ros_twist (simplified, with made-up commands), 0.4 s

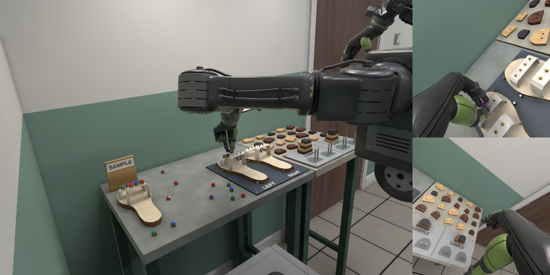R 394 -271 350, 0 0 -100, 100 0 0, 96, tips 15 -12 123, 21 106 124, 4 106 125, -13 107 122, -28 104 102. L 541 214 73, -2 -2 -100, -99 17 1, 6, tips 15 -36 125, 23 -57 125, 6 -57 125, -10 -41 60, -22 -41 55. Camera -267 688 424, 86 -40 -30, -44 -90 -7

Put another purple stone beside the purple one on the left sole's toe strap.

right_twist: {linear: {x: 0.000, y: 0.000, z: 0.000}, angular: {x: 0.00, y: 0.00, z: 0.00}}
right_gripper: {position: 0.096}
right_thumb: {thumb_x: 0.000, thumb_y: 0.000, thumb_z: 0.000}
right_index: {index_x: 0.000, index_y: 0.000, index_z: 0.000}
right_middle: {middle_x: 0.000, middle_y: 0.000, middle_z: 0.000}
right_ring: {ring_x: 0.000, ring_y: 0.000, ring_z: 0.000}
right_little: {little_x: 0.000, little_y: 0.000, little_z: 0.000}
left_twist: {linear: {x: -0.002, y: -0.004, z: -0.026}, angular: {x: -0.01, y: 0.02, z: 0.00}}
left_gripper: {position: 0.000}
left_thumb: {thumb_x: 0.000, thumb_y: 0.000, thumb_z: 0.000}
left_index: {index_x: 0.000, index_y: 0.000, index_z: 0.000}
left_middle: {middle_x: 0.000, middle_y: 0.000, middle_z: 0.000}
left_ring: {ring_x: 0.000, ring_y: 0.000, ring_z: 0.000}
left_little: {little_x: 0.000, little_y: 0.000, little_z: 0.000}
